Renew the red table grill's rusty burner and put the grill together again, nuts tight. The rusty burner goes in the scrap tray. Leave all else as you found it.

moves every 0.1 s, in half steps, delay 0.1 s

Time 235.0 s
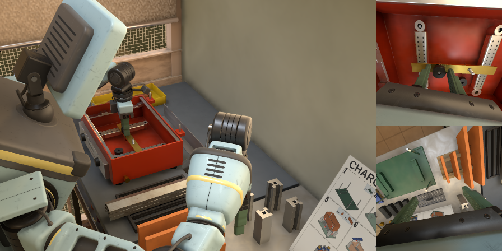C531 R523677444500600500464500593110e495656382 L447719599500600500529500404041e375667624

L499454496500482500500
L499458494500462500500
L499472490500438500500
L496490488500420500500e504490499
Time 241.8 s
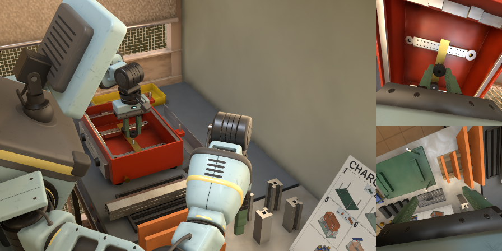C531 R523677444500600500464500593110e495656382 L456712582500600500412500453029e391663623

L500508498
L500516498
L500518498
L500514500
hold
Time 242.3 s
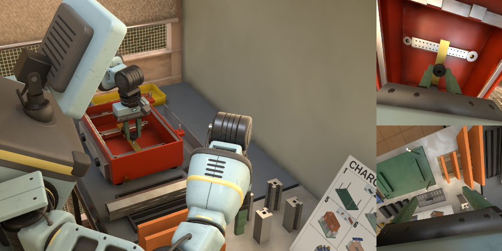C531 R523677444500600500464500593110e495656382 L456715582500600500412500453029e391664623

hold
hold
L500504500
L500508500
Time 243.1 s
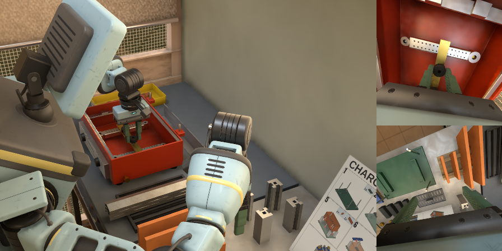C531 R523677444500600500464500593110e495656382 L456717582500600500410500456029e391665623

L500504500500570500500
L500504500500596500500e500498500
L502504500500608500500
L502504500500612500500
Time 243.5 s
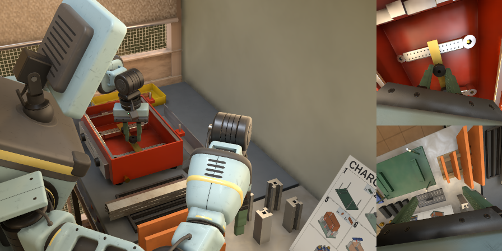C531 R523677444500600500464500593110e495656382 L456717582500600500400500509029e391665623

L502504500500614500500e502502500
L502504500500612500500
L500504500500610500500e500498500
L500504498500612500500
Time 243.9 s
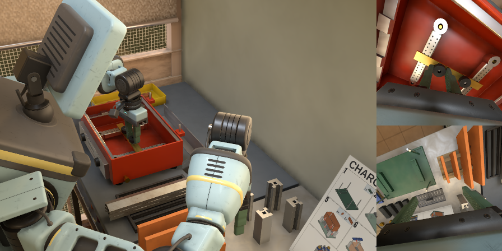C531 R523677444500600500464500593110e495656382 L456717582500600500439500579029e391665623

L500504498500612500500
L500504498500612500500e500500500
L500504498500612500500
L500506498500612500500
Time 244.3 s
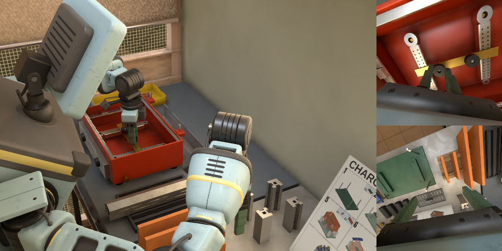C531 R523677444500600500464500593110e495656382 L456717582500600500515500599029e392665623

L500506498500612500500
L500506498500610500500e500498500
L500506498500612500500
L500506498500612500500
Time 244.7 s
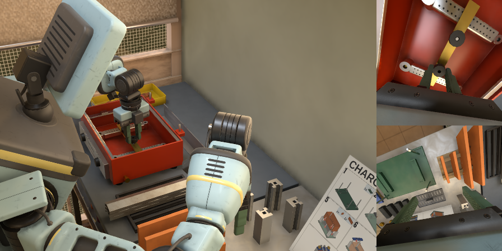C531 R523677444500600500464500593110e495656382 L456717582500600500582500557029e392665623

L500506498500612500500
L500506500500612500500e500498500
L500506500500610500500
L498506500500612500500
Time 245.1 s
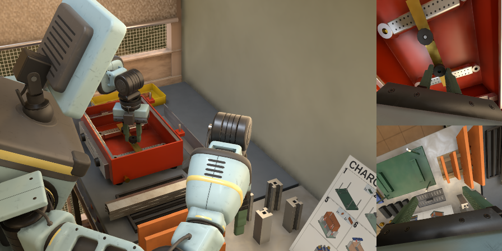C531 R523677444500600500464500593110e495656382 L456717582500600500598500479029e392665623

L500506500500612500500
L500506500500610500500e500498500
L500506500500612500500
L500506500500612500500
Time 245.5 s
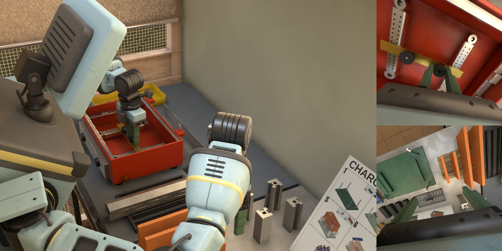C531 R523677444500600500464500593110e495656382 L456717582500600500553500415029e391665623

L500506500500612500500
L500506500500606500500e498500500
L500506500500584500500
L500506500500558500500
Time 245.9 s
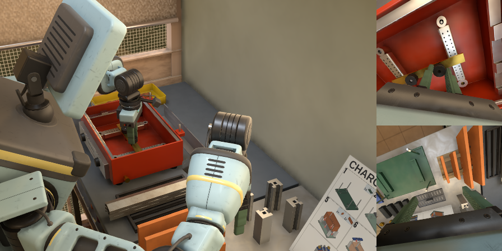C531 R523677444500600500464500593110e495656382 L456718582500600500478500403029e391666623

L500506500500530500500
hold
hold
L500506500500500500512
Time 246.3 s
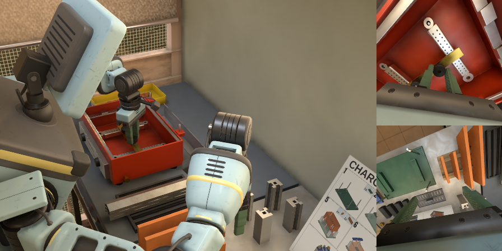C531 R523677444500600500464500593110e495656382 L456718582500600500460500408029e391666623

hold
L500502500
hold
L500498500500498500500
L500500500500484500500
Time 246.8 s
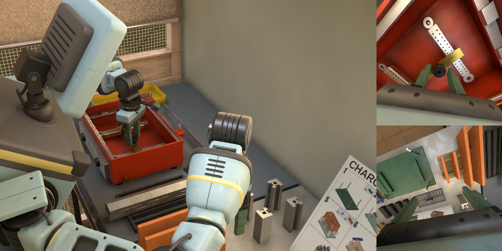C531 R523677444500600500464500593110e495655382 L456718582500600500460500408041e391666623

L500500500500464500500
L500500500500434500500
L500500500500408500500e496496502
L500500500500396500500
